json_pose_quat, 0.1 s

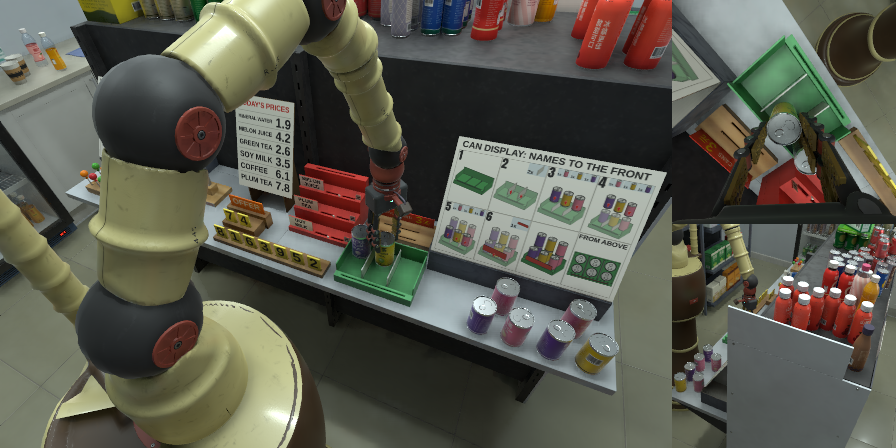R 595 94 971, 0 0 -100, -95 30 0, 51. Base. Camera 39 -335 1702, 48 54 -69, 70 -71 -6
{"arm": {"position": [0.595, 0.094, 0.971], "rotation": [0.001, -0.593, 0.805, -0.002], "gripper": 0.051}, "base": [0.000, 0.000, 0.000]}

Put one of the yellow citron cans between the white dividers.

{"arm": {"position": [0.595, 0.094, 0.969], "gripper": 0.064}}
